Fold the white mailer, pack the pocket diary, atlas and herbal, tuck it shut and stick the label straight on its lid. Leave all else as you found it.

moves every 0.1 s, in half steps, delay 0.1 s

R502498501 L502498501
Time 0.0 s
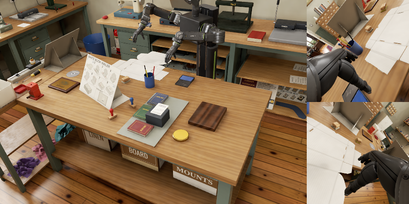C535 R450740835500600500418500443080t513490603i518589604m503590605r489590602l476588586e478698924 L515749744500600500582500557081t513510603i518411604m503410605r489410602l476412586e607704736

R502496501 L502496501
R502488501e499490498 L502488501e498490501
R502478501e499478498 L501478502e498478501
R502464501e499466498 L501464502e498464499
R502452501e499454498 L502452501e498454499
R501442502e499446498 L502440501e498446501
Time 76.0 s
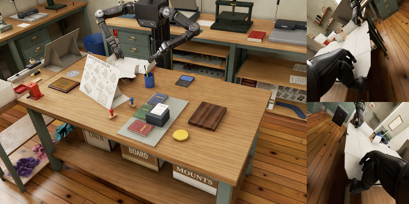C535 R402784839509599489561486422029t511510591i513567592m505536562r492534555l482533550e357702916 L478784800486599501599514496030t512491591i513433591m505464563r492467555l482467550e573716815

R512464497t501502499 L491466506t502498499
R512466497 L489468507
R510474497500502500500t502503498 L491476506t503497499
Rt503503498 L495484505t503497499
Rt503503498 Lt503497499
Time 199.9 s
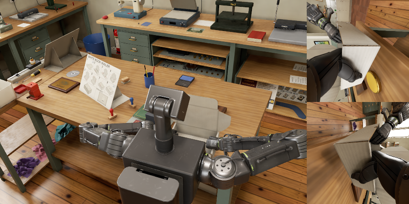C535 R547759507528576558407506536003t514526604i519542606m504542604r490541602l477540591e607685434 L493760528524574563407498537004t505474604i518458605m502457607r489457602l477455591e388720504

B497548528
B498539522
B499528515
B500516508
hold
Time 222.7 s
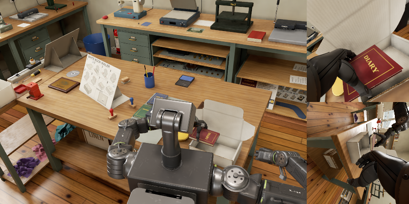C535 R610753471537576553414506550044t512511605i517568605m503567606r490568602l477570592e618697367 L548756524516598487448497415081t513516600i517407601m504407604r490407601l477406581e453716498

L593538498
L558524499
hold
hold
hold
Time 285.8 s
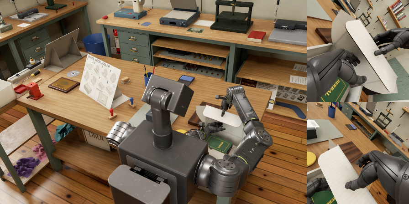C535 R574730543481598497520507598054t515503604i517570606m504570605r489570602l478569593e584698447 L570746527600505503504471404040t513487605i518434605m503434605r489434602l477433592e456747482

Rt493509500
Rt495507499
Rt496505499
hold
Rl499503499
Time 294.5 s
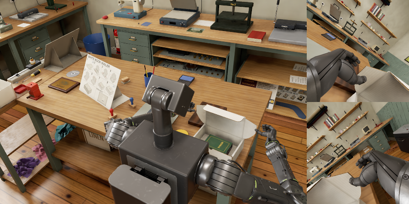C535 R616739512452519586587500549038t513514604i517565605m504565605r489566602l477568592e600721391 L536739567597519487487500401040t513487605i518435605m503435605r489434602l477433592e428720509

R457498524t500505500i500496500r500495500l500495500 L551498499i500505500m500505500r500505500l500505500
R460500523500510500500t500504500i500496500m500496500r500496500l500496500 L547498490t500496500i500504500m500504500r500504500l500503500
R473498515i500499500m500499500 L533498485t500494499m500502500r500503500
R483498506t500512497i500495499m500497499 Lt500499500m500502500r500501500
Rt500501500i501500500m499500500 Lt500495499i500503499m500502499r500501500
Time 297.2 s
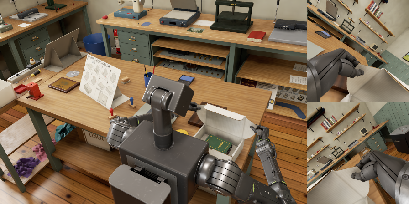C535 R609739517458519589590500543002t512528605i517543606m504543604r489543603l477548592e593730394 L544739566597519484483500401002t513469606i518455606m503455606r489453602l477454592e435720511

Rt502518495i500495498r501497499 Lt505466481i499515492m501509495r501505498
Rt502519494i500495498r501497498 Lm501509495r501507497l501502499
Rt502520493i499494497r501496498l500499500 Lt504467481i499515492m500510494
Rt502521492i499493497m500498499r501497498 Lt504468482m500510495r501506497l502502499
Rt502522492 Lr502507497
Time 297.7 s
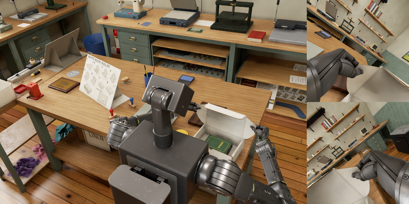C535 R609739517458519589590500543000t512530605i518542605m503542604r489541603l477547592e593730394 L544739566597520484483501401000t512466605i517456605m502456605r488455603l476456592e435720511

Rt502523491i499492497m500498499l500499500 Li498515493l502501500
Rt502524491m500497499
Rt503525489i499491496m500497498
hold
R493500496500506500500t503526488i500489495m501495497l500499500 L496500491499496498500
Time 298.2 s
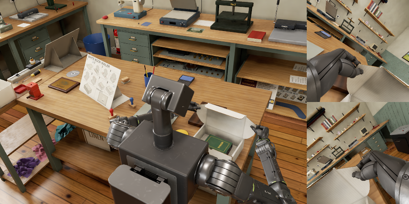C535 R609739517458519589590500543000t512531605i516542605m503543604r490543603l477546592e593730394 L544739566597520484483500401000t513467605i518456605m501456606r489456603l477456592e435720511

R484500486500514500500t503526488e467534492 L491500480499486498500
R469502477500528500500t503527488i500488495m501494497r501495497l501498499e431564489 L486502462499474498500e484552457
R453502469500540500500t503527487m500493496e392590491 L484502446498460499500e487574435
R440502468500552500500t503528486i497487494e351606506 L489504433498448499500e503592418
R433504474500562500500t503529486l500499500e317606527 L495506427498440499500
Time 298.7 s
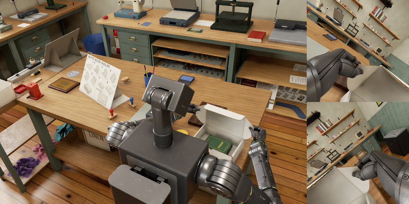C535 R603739513474519595596499527000t513532605i520542605m502543604r490543602l477545591e580741392 L542739560598520501501501400000t513466605i518457605m501456606r489456603l477457592e432729503

R432506485501566502500t503530485i496486493m502492496e306588549 L508506428499436498500
R431508495501568502500e320560562 L517506431499434496500
R435510503501564502500t504531483i499484492e358532564 L525508436499438496500i498514493m503509495l500501500
R437508506501556502500e399512557 L526508441497446497500
R442514501502538501500t502531483i498482492m499490495l500499500e445504533 L519514445498464499500
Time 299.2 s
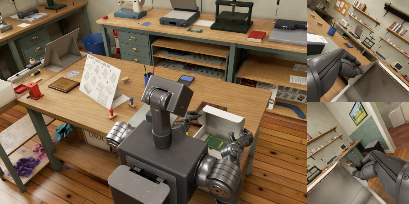C535 R592741511516520597599499484000t514533605i519544606m506544605r490543602l477545591e549753402 L543740549589519541541501409000t513466605i518456605m502456605r489457603l478458592e445746485

R447522489502518499500e479504497 L503524450498484499500
R453534477500500500500i497480490m498487493 L489536451499500498500t502469483i499516492r501506497l500501500
R459544469501488502500 L480544456498510499500
R465550468499480502500 L477552460498518501500
R469556467499476502500t503529484i498479490m497484491l500499500 L474556465496522501500t504470484m502514493l500501499
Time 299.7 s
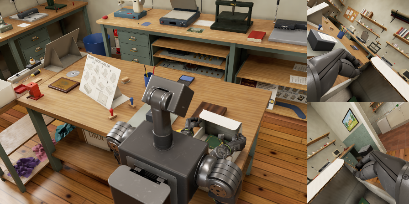C535 R586746506523518596597499477000t512534604i518546607m508547606r490544603l477544591e546754397 L540746540587518546547501412000t510465604i517453605m503453607r489455603l477459592e443749477

R473558470499474502500 L476560471496526501500e446502477
R480560472499472502500t504528485m497482490 L477558477496526501500e453504471
R484552479497474503500 L483548482496524501500t506471484i499519491e464504472
R490538486 L489534488t508470484i499518492r502508496
hold
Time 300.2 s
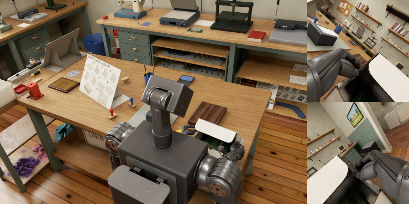C535 R583755501511518598599498489003t512532604i519547607m505548606r490543602l478543591e548754388 L536755536592518534535501406000t508465604i519454606m509451607r490458602l477460591e435750471

Rt505531484i496477489r500496498l500499500 Lt510470485r501504498
hold
Lt509469484m495517491r499499501
hold
Rt502517494i497488496m499491496r500498499 Lt510468483
Rt499500500i499500500m501500500r500501500
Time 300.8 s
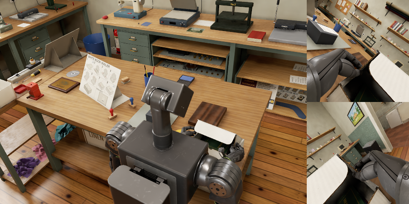C535 R582756501511518598599498489003t513532604i520547607m505547606r489543602l478542591e548754387 L536756536592518533534500406002t511467605i518454606m509451607r490462600l477460591e435751471

Rt500499500i500501500m500501500l500501500
Rt499499499i501503500m501502500r500502500l500502500 Lt510468482m496518490r500501500
R498504499t500499499i501502500m500502500r500503500l500503500
Rt500498500i500501499m500503500r500504500l500504500
Rt500492500i500511499m500508500r500512500l499512500 Lt510468483m501514493r501501500
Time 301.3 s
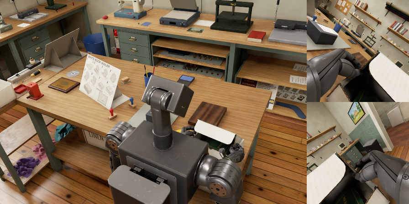C535 R582757501508519598600499492009t513529604i521551607m505550606r489545602l478544591e549754386 L536756536592518534534500406001t512467604i518453606m502453606r490462601l477460591e435751471

Rt500487500i499513499m499512499r500515500l498516501
Rt500481499i498517498m499514499r500518500l499517501
R499498498t500481500i498515499m499516500r500518500l499520500 Lt508471484
Rt500489500m499512500r500514500l500512500
Ri499505500l501507499
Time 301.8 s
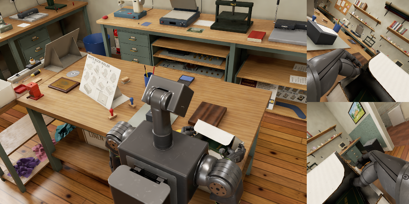C535 R582757501507519598600500493049t513508604i519570605m504568606r489568602l476569593e550754386 L536756536593519533533501406000t515465604i518453606m500453606r491463601l477460591e435750471

Rl501503499 Lt505471484i498519491
Rl501503499
hold
Lt504472485m504514493
R499500498
hold
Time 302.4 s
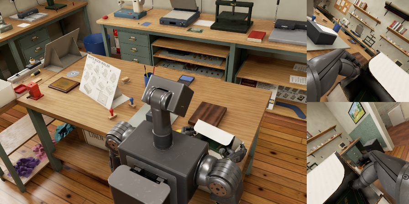C535 R582757501507519598600500493054t513506604i518573605m504573605r489574602l477575591e550754386 L536756536593519533533501406000t515465604i518454606m500453606r491463601l477460591e434750471

R496504491
R489510482 Lt503472485m504515492
R481514466
R474514449e487498450
R476504432e491492434
R483488420e498486422
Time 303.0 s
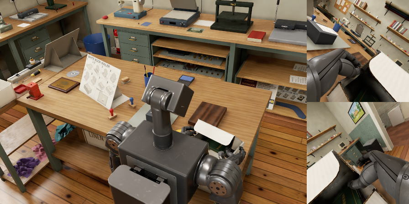C535 R579759496507520598600500493054t513506604i518573605m504573605r489574602l477575591e547754379 L536757536593519532533500406000t515465604i518454606m504453606r491463601l477460591e434750471

R499466416e509480417
R513442416e524474419 Lt501472485
R518416433e540474438
R510390458502498499500e547480467
R509384496498488499500
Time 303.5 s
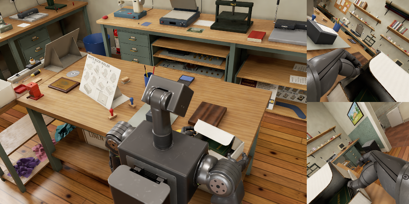C535 R579750481507520598600500493054t513506604i518573605m504573605r489574602l477575591e552749365 L536757536593519532533500406000t515465604i518454606m504453606r491463601l477460591e434750471

R517396535492470494500
R530418567487452491500
R543438586482438488500e686418555
R550452595480430487500e692388561
R554458597478428485500e684362570
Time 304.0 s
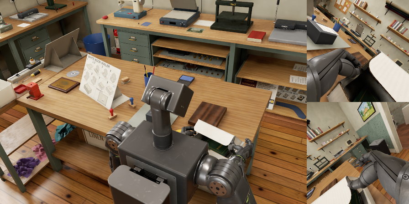C535 R583733490483527595598496519054t513506604i518573605m504573605r489574602l477575591e580739373 L536757536593519532533500406000t514465604i518454606m504453606r491463601l477460591e434750471

R550460596475430482500e659350578
R538460591473436476500e632344587
R525462587470438473500e606344596
R514466585469440469500
R500468581468444463500
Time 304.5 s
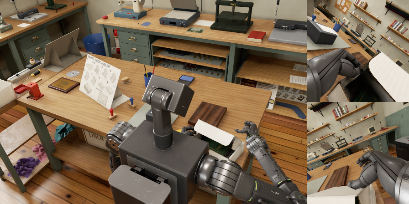C535 R588727509448547571578491562054t513506604i518573605m504573605r489574602l477575591e606711391 L536757536593519533533500406000t514465604i518454606m504453606r491463601l477460591e434750471

R480474575466450457500
R453484566465454451500
R424494559462458448500
R401508547462466448500e477450616
R382524533462476448500
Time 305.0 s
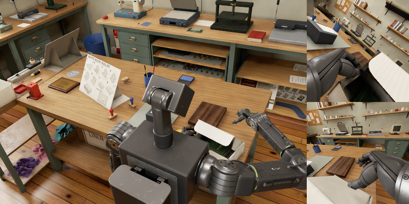C535 R582725522448576539551491586054t513506604i518573605m504573605r489574602l477575591e608695413 L536757536593519533533500406000t513465604i518454606m504454606r491463601l477460591e434750471

R370536517464486449500
R363544507467492453500
R372548502472496458500
R391552502480498464500
R424552503489500474500e453506564
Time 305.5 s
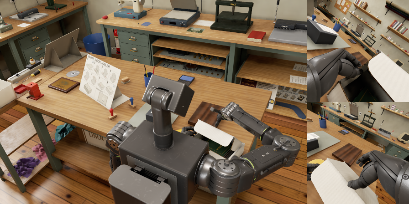C535 R558734524473595514541498591054t513506604i518573605m504573605r489574602l477575591e598692433 L536757536593519533533500406000t513466604i518454606m504454606r491463601l477460591e435750471

R460550506497500482500e468514537
R485538506
R497524503
R500512500502500499500
hold
